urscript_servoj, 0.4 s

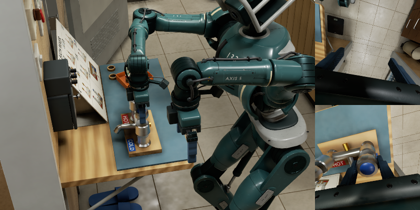R joints 97 13 -91 93 97 -90 81, 425 15 155, 0 0 -100, 1 100 0, 46. L joints -2 135 7 82 134 -99 -1, 371 467 395, 0 0 -100, 0 100 0, 110. Torso joints 348. Base. Camera 601 1456 1263, -13 -80 -59, -98 19 -4
servoj([1.6988, 0.2211, -1.5963, 1.6250, 1.6915, -1.5661, 1.4168]) # right
rq_move(148) # right
servoj([-0.0352, 2.3520, 0.1264, 1.4234, 2.3420, -1.7286, -0.0165]) # left
rq_move(0) # left
set_torso([0.348])
set_base([0.000, 0.000, 0.0000])

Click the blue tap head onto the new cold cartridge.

servoj([1.6839, 0.2215, -1.6054, 1.6258, 1.6785, -1.5546, 1.4157]) # right
rq_move(171) # right
set_base([0.000, 0.000, -0.0001])
